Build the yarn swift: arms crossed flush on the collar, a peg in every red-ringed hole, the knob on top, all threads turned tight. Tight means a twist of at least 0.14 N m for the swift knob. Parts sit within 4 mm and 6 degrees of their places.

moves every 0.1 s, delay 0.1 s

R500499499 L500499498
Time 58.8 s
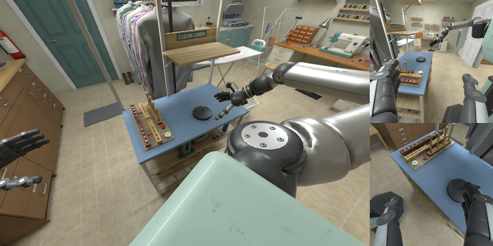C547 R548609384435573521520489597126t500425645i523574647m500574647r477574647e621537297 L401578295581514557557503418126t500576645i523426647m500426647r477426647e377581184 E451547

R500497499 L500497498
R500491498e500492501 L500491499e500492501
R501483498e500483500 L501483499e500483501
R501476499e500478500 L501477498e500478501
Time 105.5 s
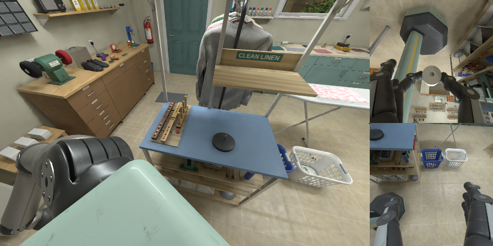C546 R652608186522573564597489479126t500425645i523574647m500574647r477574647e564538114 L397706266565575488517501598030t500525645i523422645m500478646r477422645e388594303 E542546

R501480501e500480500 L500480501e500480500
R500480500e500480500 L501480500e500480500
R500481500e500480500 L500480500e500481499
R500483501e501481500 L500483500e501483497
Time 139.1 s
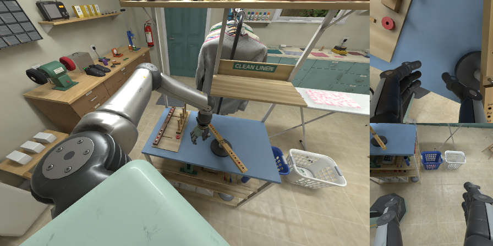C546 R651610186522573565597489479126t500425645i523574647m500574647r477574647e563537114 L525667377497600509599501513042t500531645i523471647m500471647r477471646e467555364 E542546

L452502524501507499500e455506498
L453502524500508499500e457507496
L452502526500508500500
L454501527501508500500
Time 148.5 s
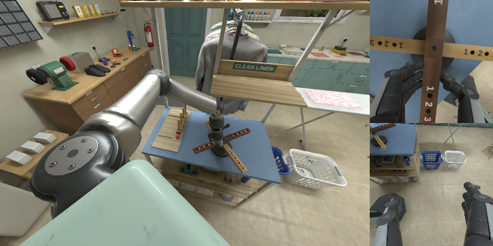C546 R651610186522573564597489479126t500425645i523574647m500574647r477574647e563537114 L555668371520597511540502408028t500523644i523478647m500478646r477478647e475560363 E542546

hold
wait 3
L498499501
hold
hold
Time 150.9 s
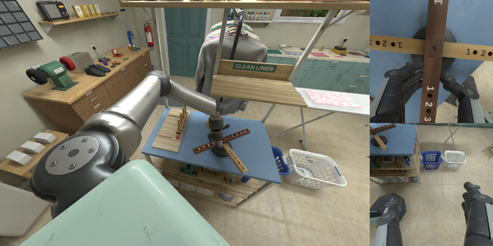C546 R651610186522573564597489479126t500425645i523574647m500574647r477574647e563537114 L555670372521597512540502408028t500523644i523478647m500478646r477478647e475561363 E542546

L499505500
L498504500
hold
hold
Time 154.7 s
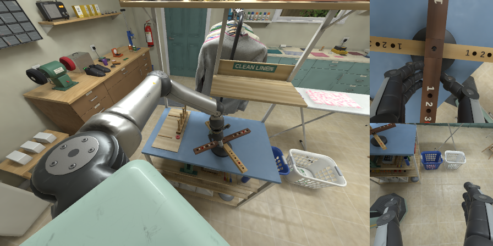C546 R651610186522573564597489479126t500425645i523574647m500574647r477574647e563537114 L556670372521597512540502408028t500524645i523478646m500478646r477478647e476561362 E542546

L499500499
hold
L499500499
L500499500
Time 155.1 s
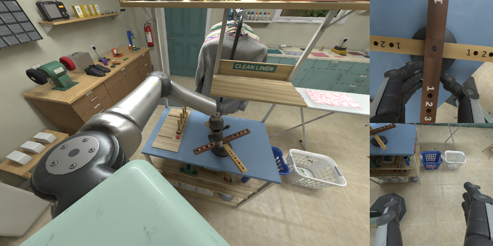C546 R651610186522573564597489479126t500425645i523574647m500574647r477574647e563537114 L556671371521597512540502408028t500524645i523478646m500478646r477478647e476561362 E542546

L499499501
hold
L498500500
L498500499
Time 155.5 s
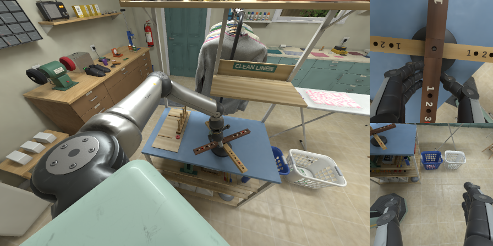C546 R651610186522573564597489479126t500425645i523574647m500574647r477574647e563537114 L556671372521597512540502408028t500524645i523478646m500478646r477478647e476562362 E542546

L498500499
L499501500
L499502500
hold
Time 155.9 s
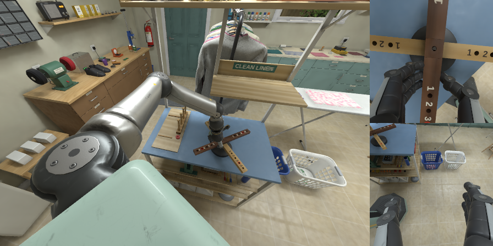C546 R651610186522573564597489479126t500425645i523574647m500574647r477574647e563537114 L556672372521597512540502408028t500524645i523478646m500478646r477478647e476562362 E542546

hold
hold
L498503500
L498506500
L498506499
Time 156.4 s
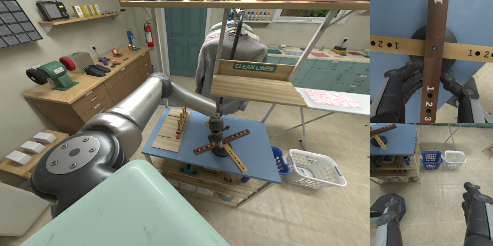C546 R651610186522573564597489479126t500425645i523574647m500574647r477574647e563537114 L556673372521597512540502408028t500524645i523478646m500478646r477478647e477563362 E542546

L498503499500501500500
L498501499500503500500
hold
L498500499500500499500
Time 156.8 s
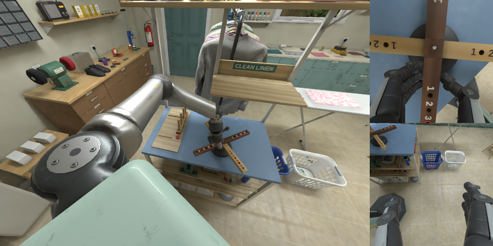C546 R651610186522573564597489479126t500425645i523574647m500574647r477574647e563537114 L556675371521597511538503408028t500524645i523478646m500478646r477478647e477564362 E542546

L498500500500497499500
L498499500500496500500
L498499500501496500500
L498499501501499500500
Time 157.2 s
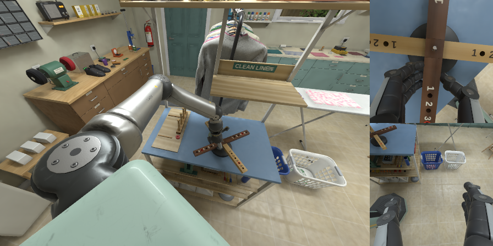C546 R651610186522573564597489479126t500425645i523574647m500574647r477574647e563537114 L556675371521597512541502409028t500524645i523478646m500478646r477478647e477564362 E542546

L499499501500502500500
L499499500500504500500
hold
L499499500500500499500
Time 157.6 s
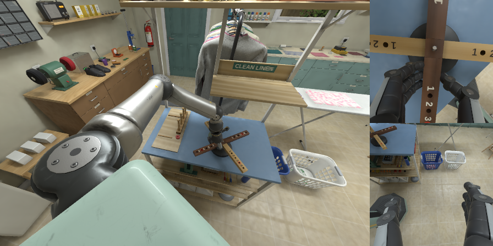C546 R651610186522573564597489479126t500425645i523574647m500574647r477574647e563537114 L556675372520597512539503408028t500524645i523478646m500478646r477478647e477564362 E542546

L499499500500498499500
L499499500500497500500
L499499500500497500500
L499500500500500499500
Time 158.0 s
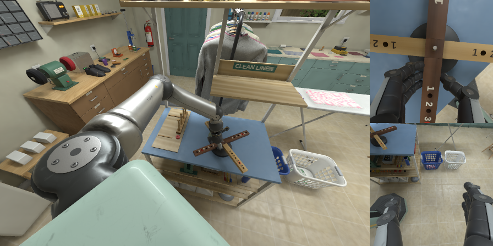C546 R651610186522573564597489479126t500425645i523574647m500574647r477574647e563537114 L556675372520597512541503409028t500524645i523478646m500478646r477478647e478564362 E542546

L498501500500502499500
L498503500
L498504500
hold
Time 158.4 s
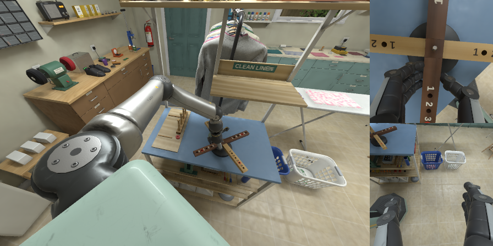C546 R651610186522573564597489479126t500425645i523574647m500574647r477574647e563537114 L556676372521597512540502408028t500524645i523478646m500478646r477478647e478565362 E542546

hold
hold
hold
L499500500t500480493i500505499m500516495r500505499
Lt500493501i500489504m500500502r500493503
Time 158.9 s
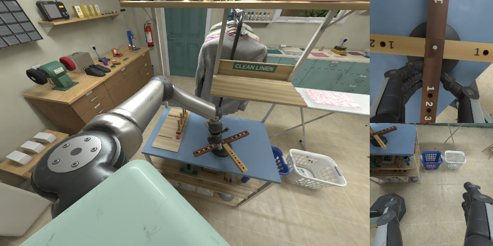C546 R651610186522573564597489479126t500425645i523574647m500574647r477574647e563537114 L556677372521597512540502408028t500524645i523478646m500478646r477478647e478565362 E542546

Lt500520507i500452501m500479505r500458503
Lt500542503i500427487m500461503r500432490
Lt500549499i500433479m500460500r500436484
Lt500539495i500459480m500468496r500456480
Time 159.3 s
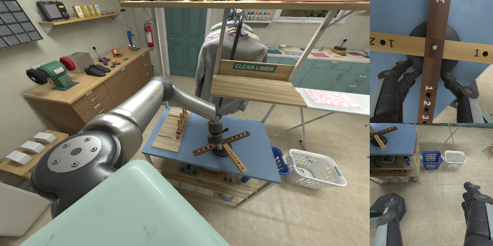C546 R651610186522573564597489479126t500425645i523574647m500574647r477574647e563537114 L556677372521597512540502409058t500536650i523439650m500461651r477443651e478565362 E542546

Lt500521495i500483488m500480495
Lt500510497m500489497r500489491
Lt500506498
L498493500t500500499i500499499m500503500
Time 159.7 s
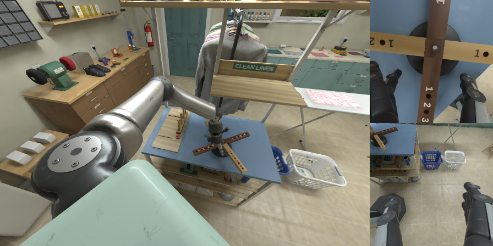C546 R651610186522573564597489479126t500425645i523574647m500574647r477574647e563537114 L556677372521597512540502408126t500572646i523398630m500428647r477400631e478565362 E542546

L498483500t500495499m500508500
L494475502501498500500t500491499m500511500
L487474504503495498500t500490499m500511499r500497497e483482504
L478480507504491496500t500491499m500510499e473488504
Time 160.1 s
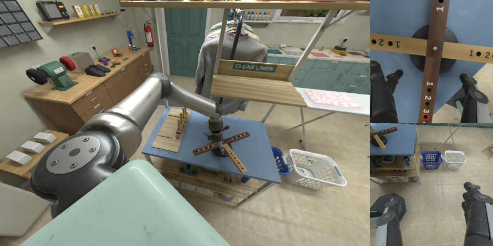C546 R651610186522573564597489479126t500425645i523574647m500574647r477574647e563537114 L555671372521597513541503409117t500569646i523399631m500434647r477400632e475562362 E542546

L469489510506487495500t500492500m500510500e466496503
L464496513507485494500t500493500m500511500
L463499514507485494500t500493500m500512500
L463499513507485494500t500493500m500512500
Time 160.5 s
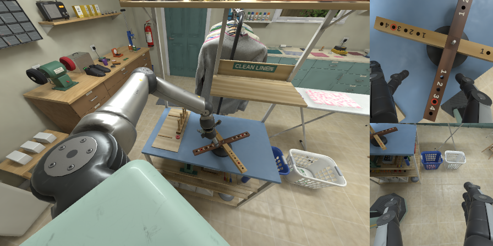C546 R651610186522573565597489479126t500425645i523574647m500574647r477574647e563537114 L543665377524594525557507418095t500560645i523399631m500447647r477401632e461559364 E542546

L463499513508485494500t500492500m500512500
L463498513508484494500t500492499m500512500
L463498513508484494500t500491500m500512500
L464498513508485494500t500491500m500512500
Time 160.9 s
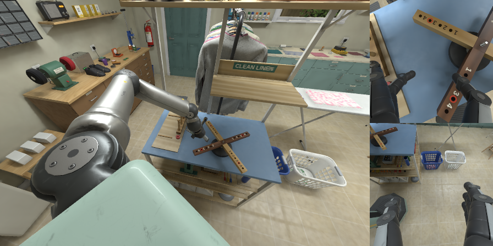C546 R651610186522573564597489479126t500425645i523574647m500574647r477574647e564537114 L527664384525588541575509435073t500552645i523399631m500461647r477401632e445560362 E542546

L464498514508485494500t500490500m500512500
L463498514508484494500t500491500m500505500
L463499513508484494500t500491500m500505500e475502491
L464499513508485493500t500490500m500503500e478500489
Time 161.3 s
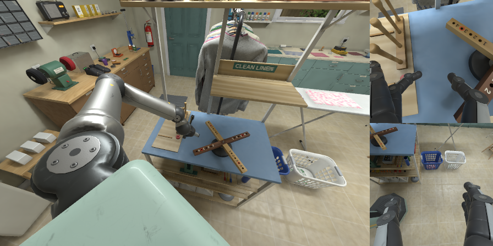C546 R652610186522573564597489479126t500425645i523574647m500574647r477574647e564537114 L512663390521580557589508456051t500542645i523399631m500474647r477401632e431562358 E542546

L465498514508485494500t500489500e478503489
L467499515507486494500t500488500e477506488
L470501516507487495500t500497499m500506498r500497497e482506491
L478503518506490496500t500488496i500501500m500520493r500499499
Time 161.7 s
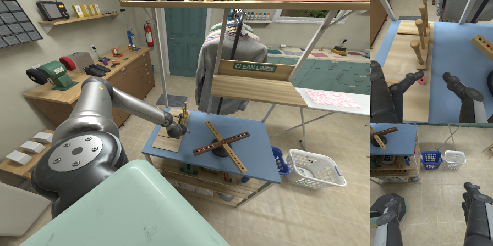C546 R652610186522573564597489479126t500425645i523574647m500574647r477574647e564537114 L497663397513571569597503478037t500531645i523399631m500476647r477401632e421563354 E542546

L490505519503495498500t500498500i500498498m500500501r500496497
L497505514t500498500m500499501
L499502506t500500502i500497498m500489504
Lt500499501i500496496m500494501
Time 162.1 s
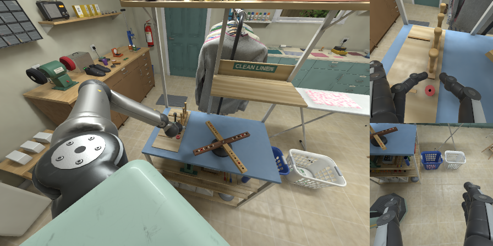C546 R652610186522573564597489479126t500425645i523574647m500574647r477574647e564537114 L491665405509567574599500487025t500526644i523401632m500483645r477400631e420565353 E542546

Li500497497
hold
hold
hold
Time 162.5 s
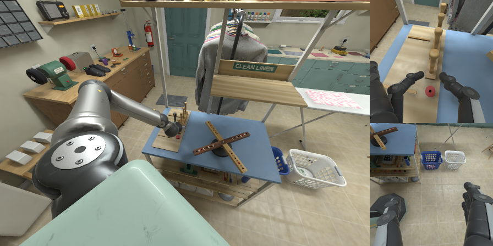C546 R652610186522573564597489479126t500425645i523574647m500574647r477574647e564537114 L491665405509567574599501487030t500525645i523398629m500477647r477398629e420565353 E542546

L501500499
L501500499
hold
hold
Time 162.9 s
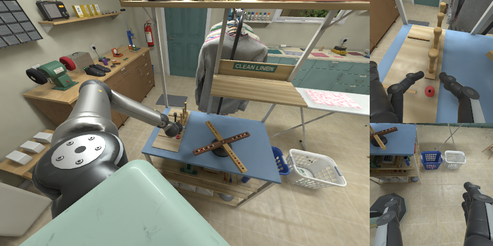C546 R652610186522573564597489479126t500425645i523574647m500574647r477574647e564537114 L491665405509567574599501487030t500525645i523397629m500477647r477398629e420565353 E542546

hold
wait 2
L500503507
L501506514
L501507516
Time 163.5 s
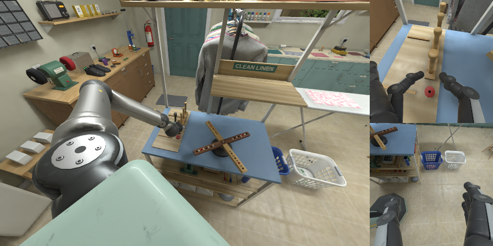C546 R652610186522573564597489479126t500425645i523574647m500574647r477574647e564537114 L491666406509567574599501487030t500525645i523397629m500477646r477397629e421565354 E542546

L501506515
L501504512
L500503508
hold
